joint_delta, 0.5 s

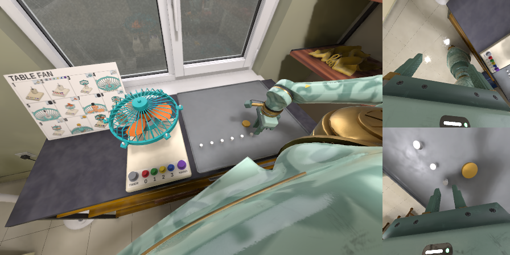R joints 84 107 -109 125 -127 73 -47, 249 -482 65, 0 0 -100, 75 -66 0, 29. L joints 31 126 -8 121 162 -106 70, 305 417 386, 0 -1 -100, 28 -96 0, 110. Torso joints 311. Base. Head -34 55. Camera 137 -40 556, 48 -32 -82, -55 -83 0

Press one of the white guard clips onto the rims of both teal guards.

R487465459476488441547500 L501500500500500500500500 B500500500
